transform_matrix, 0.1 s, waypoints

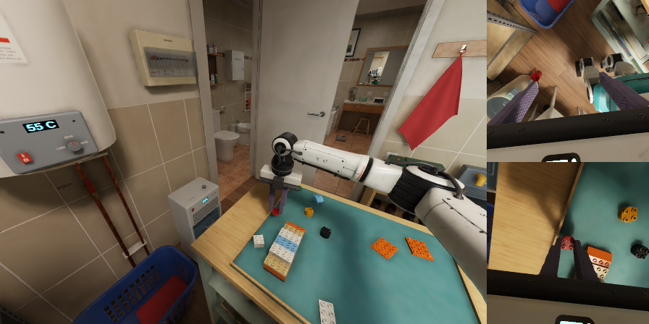R 537 -296 58, 1 0 -100, -69 -72 0, 24. L 232 293 324, 0 0 -100, 0 -100 0, 128. Base. Head -20 29. Camera 156 -31 500, 83 -29 -48, -34 -94 0
right matrix: 0.724 -0.690 0.007 0.537 -0.690 -0.724 -0.002 -0.296 0.006 -0.003 -1.000 0.058; gripper: 0.024
left matrix: 1.000 0.000 0.000 0.232 0.000 -1.000 0.000 0.293 0.000 0.000 -1.000 0.324; gripper: 0.128
base: 0.000 0.000 0.000
head: -0.342 0.499

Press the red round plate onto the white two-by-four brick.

right matrix: 0.739 -0.674 0.001 0.515 -0.674 -0.739 0.000 -0.284 0.000 0.000 -1.000 0.075; gripper: 0.011
left matrix: 1.000 0.000 0.001 0.232 0.000 -1.000 0.000 0.293 0.001 0.000 -1.000 0.324
head: -0.324 0.499
